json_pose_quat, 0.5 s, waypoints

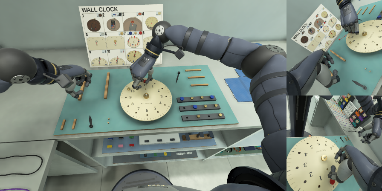R 494 -59 86, 1 0 -100, -57 82 -1, 14, tips 18 27 106, 17 67 108, 7 45 69, -10 41 61, -21 39 56. L 455 167 139, 0 0 -100, -88 48 0, 11, tips 17 -29 107, 18 -65 108, 7 -44 74, -10 -41 66, -21 -39 60. Camera 123 -10 518, 59 -8 -80, -13 -99 0
{"right": {"position": [0.494, -0.059, 0.086], "rotation": [0.005, -0.296, 0.955, -0.001], "gripper": 0.014, "thumb": [0.018, 0.027, 0.106], "index": [0.017, 0.067, 0.108], "middle": [0.007, 0.045, 0.069], "ring": [-0.010, 0.041, 0.061], "little": [-0.021, 0.039, 0.056]}, "left": {"position": [0.455, 0.167, 0.139], "rotation": [0.001, 0.510, -0.860, 0.000], "gripper": 0.011, "thumb": [0.017, -0.029, 0.107], "index": [0.018, -0.065, 0.108], "middle": [0.007, -0.044, 0.074], "ring": [-0.010, -0.041, 0.066], "little": [-0.021, -0.039, 0.060]}}

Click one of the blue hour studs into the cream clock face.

{"right": {"position": [0.450, -0.205, 0.078], "rotation": [0.001, -0.552, 0.834, -0.003], "middle": [0.007, 0.044, 0.074], "ring": [-0.010, 0.041, 0.066], "little": [-0.021, 0.039, 0.060]}, "left": {"thumb": [0.018, -0.029, 0.107], "ring": [-0.010, -0.040, 0.066]}}
